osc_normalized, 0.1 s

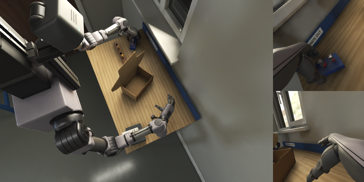R 532 -129 919, 12 79 -60, 93 13 35, 96, tips 15 -12 123, 26 105 124, 5 106 125, -16 106 122, -40 102 103. L 572 486 849, 1 1 -100, -90 44 0, 68, tips 15 -8 124, 24 -89 126, 5 -91 125, -15 -89 121, -37 -88 109. Base. Camera 257 -384 2026, 12 34 -93, 91 -41 -3

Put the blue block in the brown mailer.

[0.000, 0.000, 0.000, 0.000, 0.000, 0.000, -1.00, 0.000, 0.000, 0.000, 0.000, 0.000, 0.000, 0.000, 0.000, 0.000, 0.000, 0.000, 0.000, 0.000, 0.000, 0.000, -0.006, -0.003, -0.007, 0.000, 0.005, -0.044, -0.41, 0.006, -0.002, 0.000, 0.000, 0.000, 0.000, 0.000, 0.000, 0.000, 0.000, 0.000, 0.000, 0.000, 0.000, 0.000, 0.000, 0.000, 0.000]
